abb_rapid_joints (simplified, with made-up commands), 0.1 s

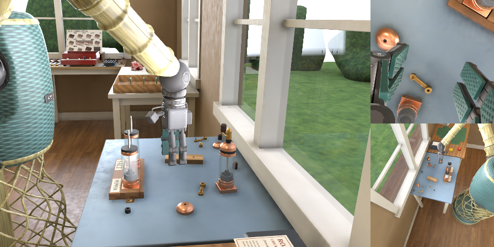R joints 134 36 32 118 -66 -53 36, 648 -207 931, -1 0 -100, -33 95 0, 69. Torso joints 613. Base. Camera 712 -1111 1310, -3 95 -30, 100 4 1
MoveAbsJ [134.5,35.9,32.1,118.0,-65.8,-52.7,36.2], v10, fine, tool0;
g_MoveTo 69.4;
Set_torso [613.3];
Set_base [0.0,0.0,0.0];

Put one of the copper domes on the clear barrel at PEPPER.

MoveAbsJ [132.1,38.0,29.9,115.1,-68.5,-51.8,33.5], v300, fine, tool0;
Set_base [0.1,0.0,0.0];
